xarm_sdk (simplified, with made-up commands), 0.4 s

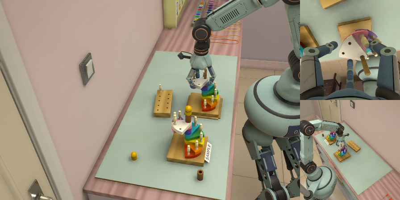R -207 -398 175, -1 1 -100, -25 97 1, 68, tips 0 -43 146, 41 24 146, -30 18 146. Base. Camera 797 -948 978, -75 23 -62, 35 94 -7
arm.set_servo_cartesian([-206.7, -398.1, 174.9, 179.4, -0.7, -165.4])
arm.set_gripper_position(404)
arm.move_thumb(0.0, -43.1, 146.0)
arm.move_index(40.6, 23.6, 146.4)
arm.move_middle(-30.4, 17.9, 146.0)
base.move(0.0, 0.0, 0.0)

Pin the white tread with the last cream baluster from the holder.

arm.set_servo_cartesian([-206.3, -397.8, 179.8, 179.4, -0.7, -165.4])
arm.set_gripper_position(369)
arm.move_thumb(0.0, -40.3, 146.3)
arm.move_index(37.7, 22.0, 146.4)
arm.move_middle(-29.2, 17.6, 146.4)
